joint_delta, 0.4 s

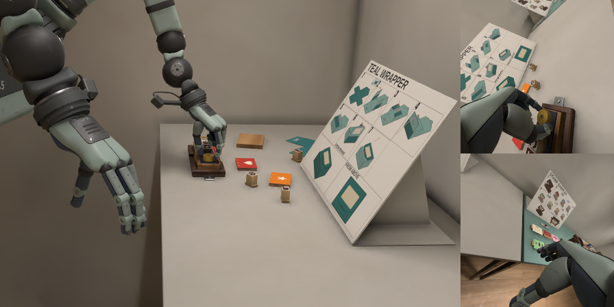R joints 149 65 40 115 69 10 -28, 483 -380 175, 0 0 -100, 94 -34 0, 81, tips 13 -10 103, 18 89 104, 3 90 105, -11 90 102. L joints 139 16 -11 124 -18 18 -39, 467 245 46, 0 0 -100, -95 30 0, 16, tips 12 -19 104, 14 -58 105, 5 -37 59, -8 -35 53. Torso joints 673. Base. Camera 738 -972 461, -17 93 -31, 98 19 4

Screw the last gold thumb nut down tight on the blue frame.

L500500500500500500500484t499484497i501517496m500500499r500500500 B500500500
